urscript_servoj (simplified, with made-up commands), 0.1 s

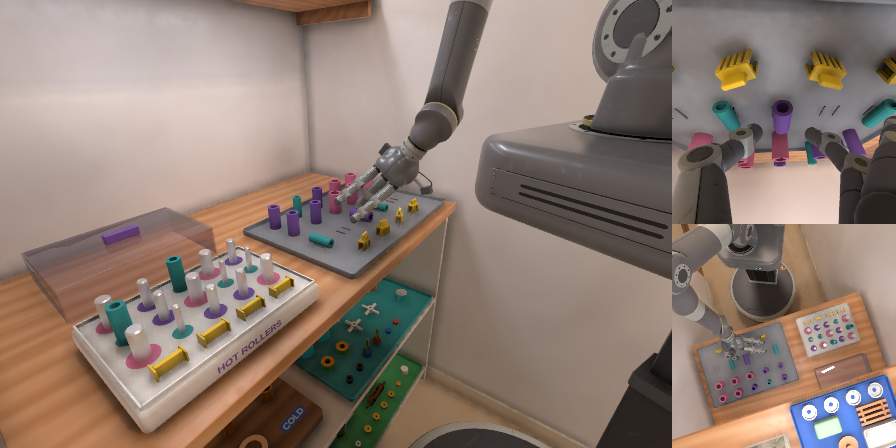R joints 19 45 9 128 -37 -30 -72, 580 12 66, 50 29 -82, -40 91 9, 57, tips 0 -41 176, 30 125 157, 0 39 178, -30 125 157. Torso joints 861. Base. Camera -97 494 392, 79 -44 -43, -49 -87 -2
servoj([0.3232, 0.7799, 0.1499, 2.2367, -0.6517, -0.5176, -1.2613])
rq_move(160)
set_thumb([0.000, -0.041, 0.176])
set_index([0.030, 0.125, 0.157])
set_middle([0.000, 0.039, 0.178])
set_ring([-0.030, 0.125, 0.157])
set_torso([0.861])
set_base([0.000, 0.000, 0.0000])

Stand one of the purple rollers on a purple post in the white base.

servoj([0.3106, 0.8071, 0.1369, 2.2259, -0.6287, -0.5365, -1.2745])
rq_move(174)
set_thumb([0.000, -0.037, 0.176])
set_middle([0.000, 0.034, 0.178])
set_base([0.000, 0.000, 0.0005])
